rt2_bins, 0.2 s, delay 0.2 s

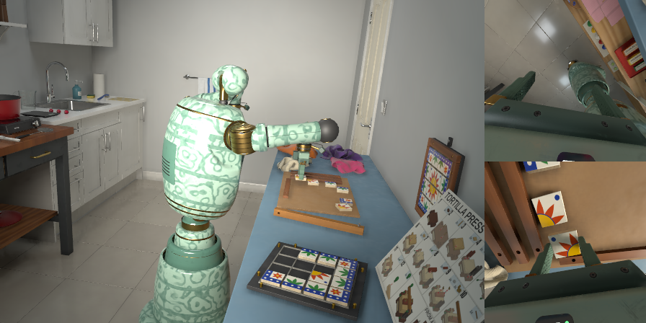R 478 -93 48, 0 0 -100, -50 -87 0, 49. L 320 340 166, 0 0 -100, 0 -100 0, 110. Base. Camera -559 -1510 569, 44 86 -26, 90 -44 7

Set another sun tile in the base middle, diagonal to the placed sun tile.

0 118 96 134 128 129 142 165 128 128 128 128 128 128 0 128 128 128
